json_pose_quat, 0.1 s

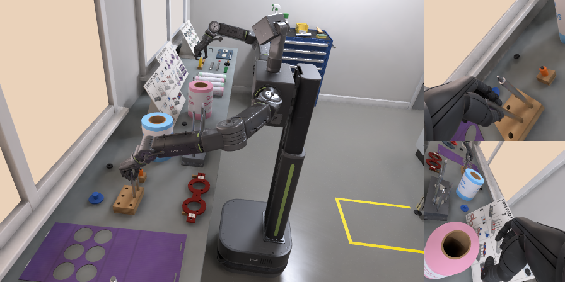R 444 -419 1136, 0 0 -100, 70 71 0, 20, tips 14 16 91, 14 61 91, 5 36 62, -9 33 56, -18 33 50. L 573 476 942, 0 0 -100, -97 26 0, 5, tips 13 -30 104, 20 -48 105, 5 -47 106, -8 -33 50, -18 -33 45. Base. Camera 191 1368 1735, 7 -83 -55, -99 -12 5
{"right": {"position": [0.444, -0.419, 1.136], "rotation": [0.002, 0.380, 0.925, -0.002], "gripper": 0.020, "thumb": [0.014, 0.016, 0.091], "index": [0.014, 0.061, 0.091], "middle": [0.005, 0.036, 0.062], "ring": [-0.009, 0.033, 0.056], "little": [-0.018, 0.033, 0.050]}, "left": {"position": [0.573, 0.476, 0.942], "rotation": [0.000, 0.610, -0.792, 0.001], "gripper": 0.005, "thumb": [0.013, -0.030, 0.104], "index": [0.020, -0.048, 0.105], "middle": [0.005, -0.047, 0.106], "ring": [-0.008, -0.033, 0.050], "little": [-0.018, -0.033, 0.045]}, "base": [0.000, 0.000, 0.000]}

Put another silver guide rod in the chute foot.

{"right": {"thumb": [0.013, 0.016, 0.090], "index": [0.013, 0.061, 0.091], "ring": [-0.009, 0.034, 0.055]}, "left": {"position": [0.573, 0.476, 0.950], "gripper": 0.000, "thumb": [0.014, -0.038, 0.102], "index": [0.019, -0.046, 0.104], "middle": [0.005, -0.043, 0.104], "little": [-0.017, -0.033, 0.044]}}
